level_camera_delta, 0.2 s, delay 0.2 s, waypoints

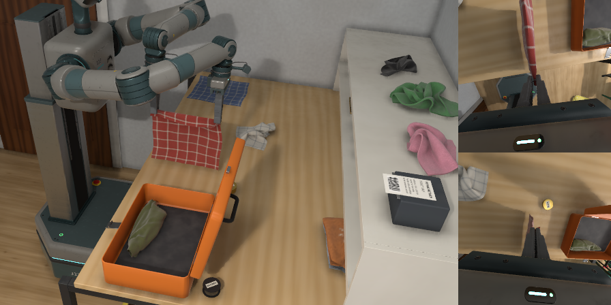R 12 824 1388, -2 99 -11, -18 -11 -98, 2. L -218 823 1432, -2 99 -11, -18 -11 -98, 10. Base. Camera 1068, 4 57 82, 100 -6 0

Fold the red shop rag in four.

R493499467501500500498 L493500466501500499495 B500500500
